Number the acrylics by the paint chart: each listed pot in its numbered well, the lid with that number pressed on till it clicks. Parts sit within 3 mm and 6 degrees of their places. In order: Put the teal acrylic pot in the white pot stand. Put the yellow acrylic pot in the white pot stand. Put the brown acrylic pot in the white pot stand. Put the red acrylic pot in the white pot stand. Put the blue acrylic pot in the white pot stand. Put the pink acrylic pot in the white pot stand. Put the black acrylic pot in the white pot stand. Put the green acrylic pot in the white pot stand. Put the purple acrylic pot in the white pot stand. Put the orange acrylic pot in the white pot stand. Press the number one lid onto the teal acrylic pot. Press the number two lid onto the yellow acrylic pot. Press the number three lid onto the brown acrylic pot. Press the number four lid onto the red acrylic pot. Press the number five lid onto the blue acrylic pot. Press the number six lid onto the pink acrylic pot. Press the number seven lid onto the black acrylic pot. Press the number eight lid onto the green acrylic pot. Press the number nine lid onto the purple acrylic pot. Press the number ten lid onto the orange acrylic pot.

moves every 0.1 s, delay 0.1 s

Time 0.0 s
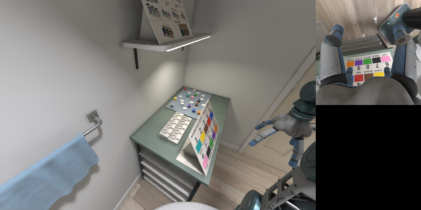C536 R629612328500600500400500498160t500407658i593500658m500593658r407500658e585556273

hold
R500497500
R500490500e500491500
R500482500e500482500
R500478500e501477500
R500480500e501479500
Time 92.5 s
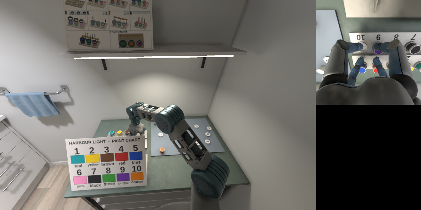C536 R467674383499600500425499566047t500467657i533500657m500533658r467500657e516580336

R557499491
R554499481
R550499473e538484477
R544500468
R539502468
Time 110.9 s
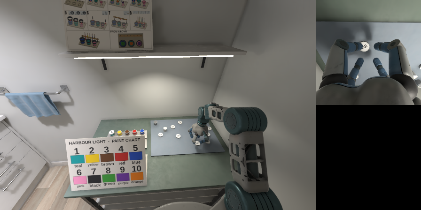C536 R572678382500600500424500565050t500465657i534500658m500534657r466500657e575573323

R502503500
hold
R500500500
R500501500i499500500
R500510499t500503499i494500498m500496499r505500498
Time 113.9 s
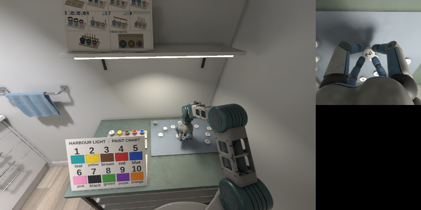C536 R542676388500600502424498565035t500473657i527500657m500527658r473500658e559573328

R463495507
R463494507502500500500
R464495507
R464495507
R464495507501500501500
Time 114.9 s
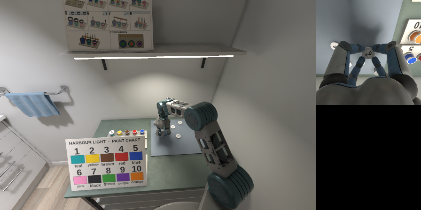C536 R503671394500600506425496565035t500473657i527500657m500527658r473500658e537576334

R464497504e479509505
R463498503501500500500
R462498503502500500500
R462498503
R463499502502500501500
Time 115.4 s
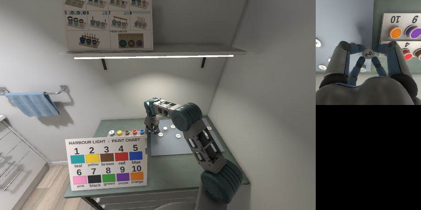C536 R483669396500600508425494565035t500473657i527500657m500527658r473500658e524580337

R464500501
R463499501502499500500
R462500501
R463500501501500500500
R464500501
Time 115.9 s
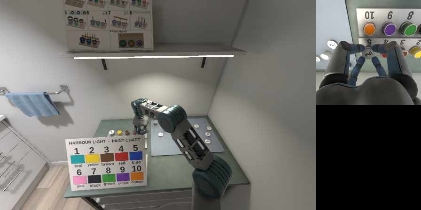C536 R463669397499599510424493565035t500473657i527500657m500527658r473500658e510585339

R463499501502500501500i496500499m499495498r506500498
R462500501e472515502
R463500501e470516503
R463500501501500500500e469516501
R463500501
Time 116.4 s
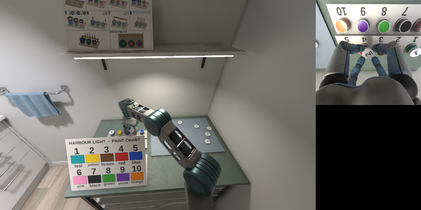C536 R444669398499599512425491565035t500473657i527500658m500527657r473500658e495593340

R463500500
R464500501502500500500
R466501501
R471502501501500500500
R478503502
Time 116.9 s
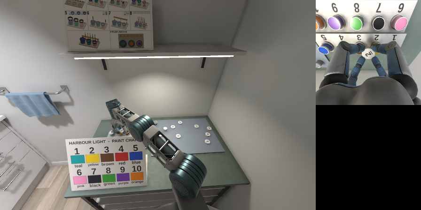C536 R425670398499599513424491565035t500473657i527500658m500527657r473500658e476601339

R485503501
R493502500
R498501500
hold
hold
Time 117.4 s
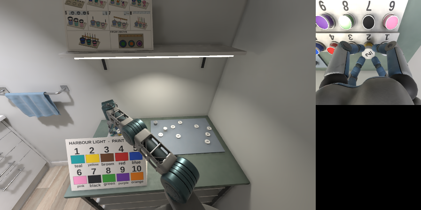C536 R421671398499599513425491565035t500473657i527500658m500527657r473500658e471604338

R500504500t500503499i494500498m499493497r507500497
R501508500t500506498i489500496m499489495r511500495
R501507502t500507498i488500495m499488495r512500495
R500503504t500507497i488500495m499488495
R500503503
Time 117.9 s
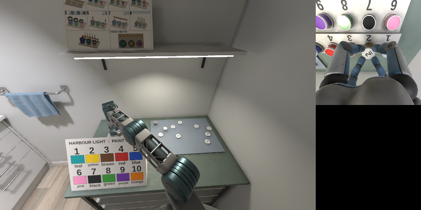C536 R422673399499599513424491565033t500474657i526500657m500526657r474500657e471606339

R500506501
R500508500m499490496
R501514498t500504499i491499497m500497499r504499498
R501519499t500505499i490499496m500496499r505499498
R501522500t500506498m500495498r506500498
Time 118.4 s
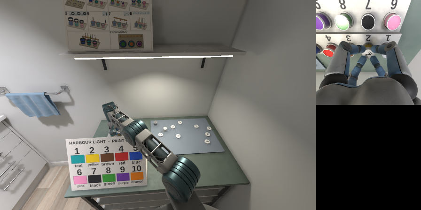C536 R420674400498599515425489565025t500476656i524500657m500520654r479500654e471606340

R501522500e500515504
Re501513503
hold
R501522501
hold
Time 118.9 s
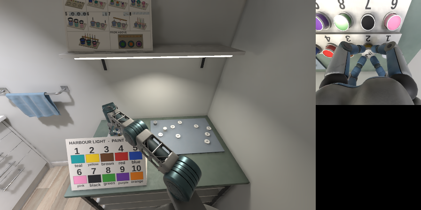C536 R420674400498599516425488565025t500476656i524500657m500520653r479500654e471607340

hold
R501511501
R501502501t500504498i492500497m500496499r505500499
R501500501t500501500i497500499m500499500r502500500
R501498500t500499500i501500500m500501499r499500499
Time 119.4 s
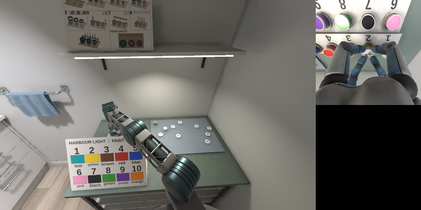C536 R421674399499599514424490565026t500476656i524500657m500520654r479500655e471606338

R501493499t500497500i503500500m500503500r497500499
R503488499499500500500t500496500i505500500m500504500r495500500
R513484501t500495500i506500500r496500500
R525484506t500495501i505500500m500506502r495500502
R539489512i504500501m500506503r494500503
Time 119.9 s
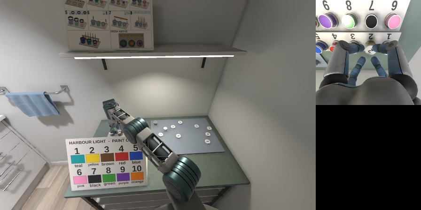C536 R427668400499599513424491565035t500470656i530500657m500525654r475500654e476601339

R547496515499500500500t500497501m500506503r494500503e544487512
R551501516m500505502r495500502e544491513
R552503516t500505500i495500500m500497501r503500501e543492511
R551503516498500500500t500512500i488500500m500490501r511500501
R552503517498501500500t500512500i488500500m500489500
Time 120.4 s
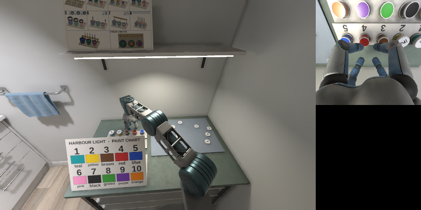C536 R453668408499599512424492565036t500473657i528500658m500527657r472500657e498595345

R552503518t500501499i497500499m500498499r502500499
R551503517498500500500t500505498i492500497m500492497r508500497
R551502517t500502500i497500499m500498499r503500499
R552503517t500506499i492500498m500493498r508500498
R552503516499501500500t500506498i491500497m500491497r510500497
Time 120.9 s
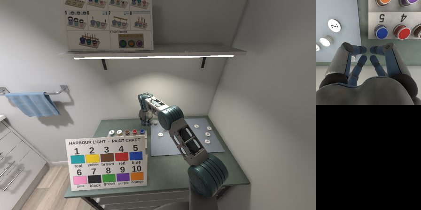C536 R480669417499600510425493566019t500481657i518500656m500519656r482500656e516592350

R552502517499501500500t500506497i491500496m500490496r510500496e531503508
R551503517t500498501i503500501m500503501r498500501
R551503517499501500500t500499501i501500501m500501501r499500501
R551503517498501500500t500496502i505500502m500505502r496500502
R551503517t500501500i498500500m500498500r502500500
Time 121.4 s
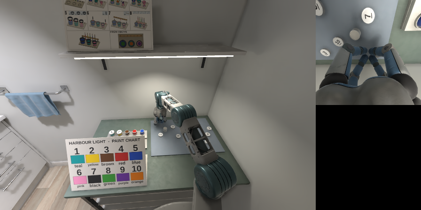C536 R507671426499600508426494567013t500483656i515500655m500515655r486500655e532593354

R552503517499500500500t500504498i493500497m500493497r507500497
R552503517i492500496m500491496r508500496
R551504517t500498502i505500503m500504503r494500503
R550503517
R548504516499501500500m500506503
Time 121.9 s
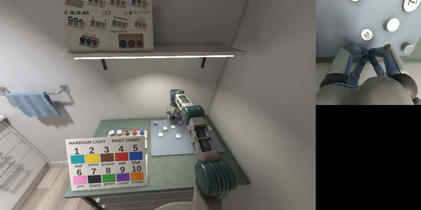C536 R535672435499600507426495567013t500483657i515500656m500515656r485500656e544599360

R544507514r496500501
R532511511500500499500
R519511507
R508507503
hold
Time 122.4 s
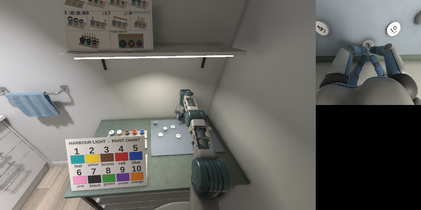C536 R550677440500600505426496567017t500482658i518500658m500518657r482500657e549609364

hold
hold
R498510501
R498519501
R499519502
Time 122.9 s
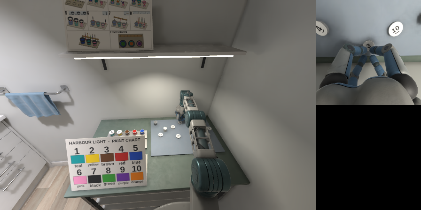C536 R549681440500600506426496567017t500482658i518500658m500518657r482500657e549610365

R500514501
R501507499e504503498
R501503496
R502503494t500499500
R501502493
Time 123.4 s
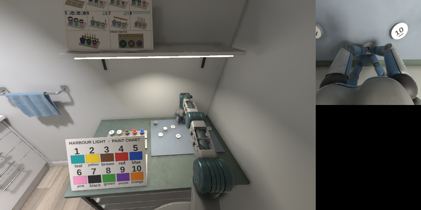C536 R550684440500600506426496567016t500483657i517500657m500518657r482500657e550610364

R501502493
R501502494t500498501i503500501
R501499497
R501495498t500491501i510500501m500506500r494500500
R501490497497499500500t500480500i519500500m500516500r484500500
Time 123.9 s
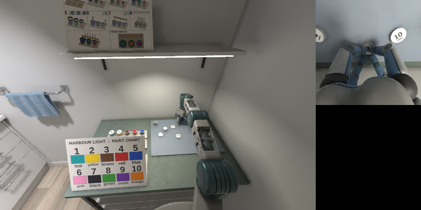C536 R550683437500600506426496567020t500480658i520500658m500519657r481500657e552607362

R500486496494498500500t500484500i515500500
R499491497495498500500t500491500
Rt500499500
hold
R501499500
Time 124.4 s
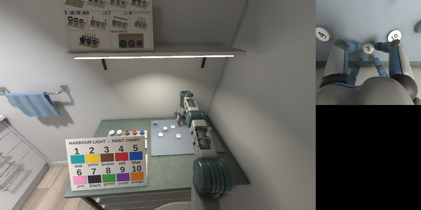C536 R550679436500600500425500566050t500465658i535500658m500534657r466500657e550609364

R500501500t500501500i498500500m500499500r501500500
R500510498t500504499i494500499m500495499r505500499
R501518497t500503500i497500500m500498500r502500500
R501518498t500504499i495500499m500496499r504500499
R500513500t500504500i496500500m500497500r503500500
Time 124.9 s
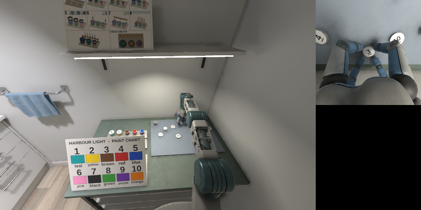C536 R551685435500600500425500566044t500469657i531500657m500531657r468500657e551610364

R499509500t500505500i495500500m500496500r504500500
R500506500m500497501r503500501
R500506500t500504500i496500500m500497500r503500500
Rt500505500i496500500m500496500r504500500
Rt500502500i501500500m500500501r499500500
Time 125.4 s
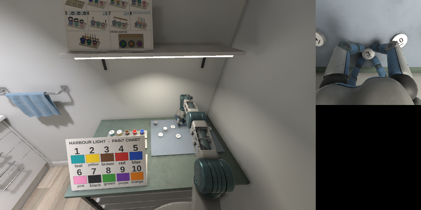C536 R551687436500600500425500566035t500473657i527500657m500528657r472500657e551611365

Rt500502499i496500498m500496498r504500498
Ri495500498
Rm500496498r505500498
R500505501i496500499r504500499
R500501501
R499495500
R494488499
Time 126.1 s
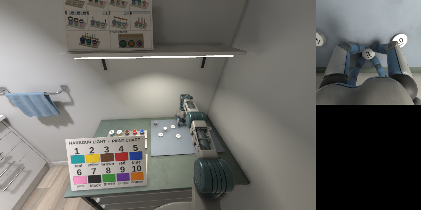C536 R550686435500600500425500566035t500473657i526500657m500527657r473500657e551610364

R488482498
R479483496
R471486494
R466489493501500500500
R465491493e486489493
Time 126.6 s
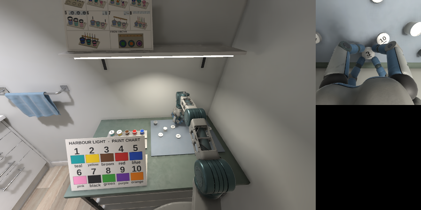C536 R538678433500600501425499566035t500473657i526500657m500527657r473500657e545602361

R465493492
R465493493501500501500
R464493493
R465493492501500500500
R464494492501500500500
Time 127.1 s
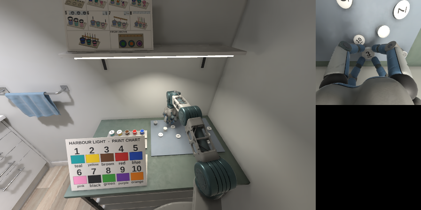C536 R520675429500600503425498566035t500473657i526500657m500527657r473500657e537597358

R464494492
R465494492502500500500
R465494492
R465494490e483498493
R465496490501500500500e483499493
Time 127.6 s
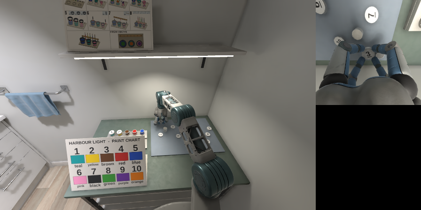C536 R501671425500600505425496566035t500473657i526500657m500527657r473500657e527594355

R465496490502500500500e482498492
R465496489
R465497488501499501500
R466498488502500501500
R466498487502500500500
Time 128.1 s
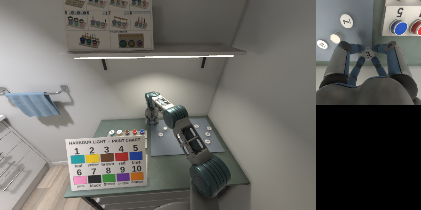C536 R482670419499600508425494565035t500473657i526500657m500527657r473500657e517593351

R465498486
R465499486501500500500
R467499486502500500500
R467499485
R466500485501500500500
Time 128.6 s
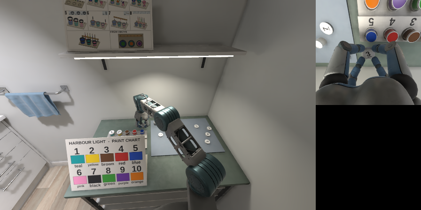C536 R464669411499599511424492565035t500473657i526500657m500527657r473500657e506592347

R466500485501500500500e480507492
R466500485e480506491
R467499485501500500500e477504492
R467500486501500500500e476505493
R470501487
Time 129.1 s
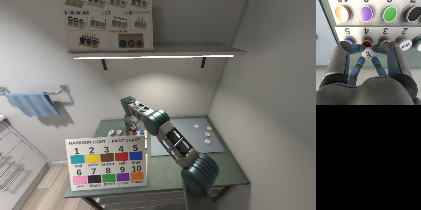C536 R446669403499599513424491565035t500473657i526500657m500527657r473500657e494595343

R475501490
R481503492
R486504494
hold
R498500500
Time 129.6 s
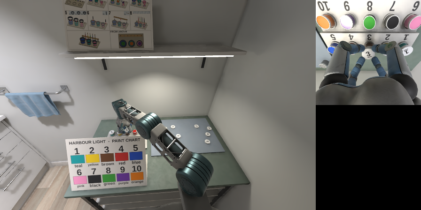C536 R437670399499599513424491565035t500473657i526500657m500527657r473500657e487597341

hold
hold
R499502499t500504499i494500498m500495499r505500498
R498504499t500507497i489500495m500491497r510500496
R498505500i488500495m500490497r511500496
R499505500t500507497m500489496r511500496
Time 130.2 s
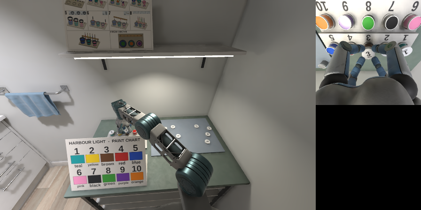C536 R436672399499599513424491565033t500475657i525500657m500526657r473500657e487598341

R501504502
R501503505
R500503504
R500505500
R500510498i492500497
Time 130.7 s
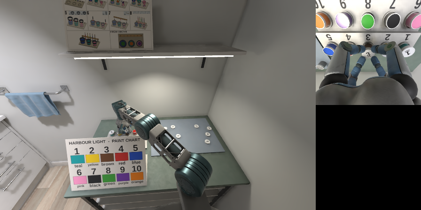C536 R436673400499599513424491565025t500477656i522500655m500521655r478500655e486599342

R500515498
R500520498i492499497
R500524499m500494498r507500498
R500524500
R501524500
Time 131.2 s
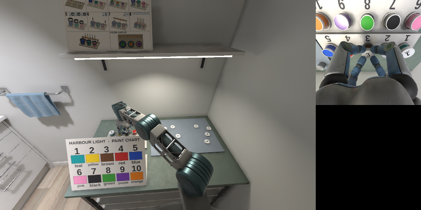C536 R435674401498599515425488565025t500477656i522500656m500521654r478500654e486600342

hold
hold
R500514501
R501505501
R501503500
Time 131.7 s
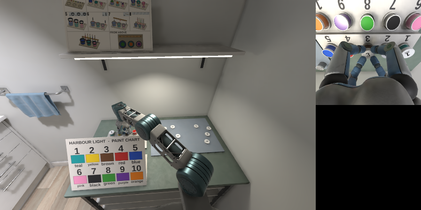C536 R435674400499599515425489565025t500477656i522500656m500521655r478500654e486599341

R501504498
R501504497
R501505496r507500497
hold
R500507499t500504499
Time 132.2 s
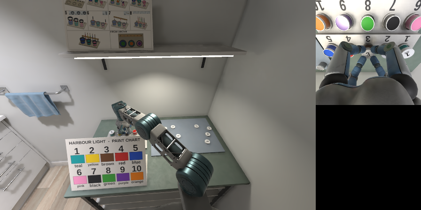C536 R436674399499599514425490565024t500478655i521500655m500521655r478500655e487598341

R500511500
R500514500
R500518501
R500521501
R500522501
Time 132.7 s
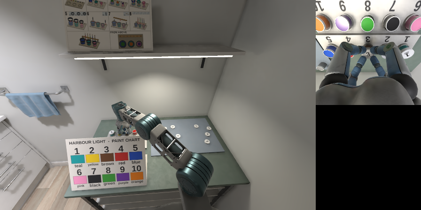C536 R435674400498599514425489565023t500479655i520500655m500521655r478500655e486599342

Re500513503
hold
hold
R501511500
R501502500t500502499i495500498m500495498r505500498
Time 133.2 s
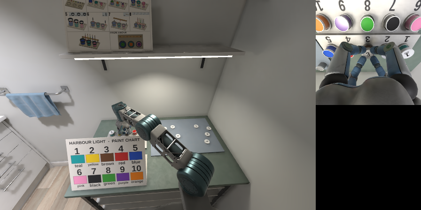C536 R435674400498599515425489565023t500479655i520500655m500521655r478500654e487600342

R501500501t500501499i498500499m500498499r502500499
R501498500t500499500i501500500m500501500r499500500
R500493499t500497500i503500500m500503500r497500500
R502487499t500495501i505500500m500505500r495500500
R514483500t500491501i511500501m500509501r492500501
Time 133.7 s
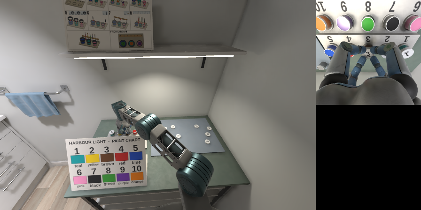C536 R436672399499599513424491565026t500477655i521500655m500522655r477500655e488597340

R529484503t500491502i511500502m500509502r492500502
R543491507t500493501i509500502m500508502r493500502
R550499509499500500500t500496502r495500502
R554503510498500500500t500497501i503500501m500503501r496500501e542491505
R555503510498500500500m500502501
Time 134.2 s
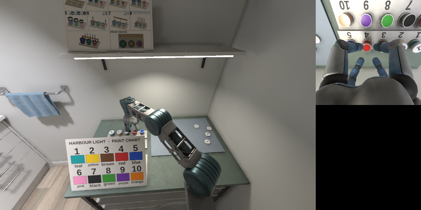C536 R455667402499599513424491565047t500467657i533500657m500533657r468500657e505589341

R555503510498500500500
R554504510498500500500
R555504511498500500500
R555504511498500500500
R555503510498500500500
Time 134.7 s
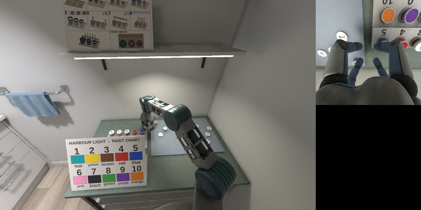C536 R484669407499600510424493565050t500465658i534500657m500534658r466500657e525585343

R554504510498500500500e532501505
R555504511498500500500
R555504510498500499500
R554504510498500499500
R554504510498500500500
